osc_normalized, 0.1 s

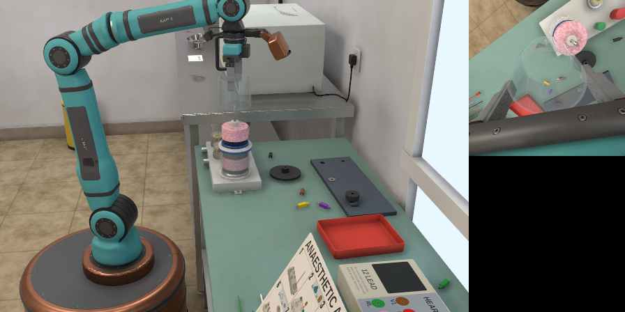R 500 -30 377, 0 -1 -100, 9 100 -1, 99. Base. Camera 685 -1605 849, -11 90 -41, 99 11 -1

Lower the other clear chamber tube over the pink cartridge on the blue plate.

[-0.013, 0.090, -0.019, 0.000, 0.000, 0.000, -0.76, 0.000, 0.000, 0.000]
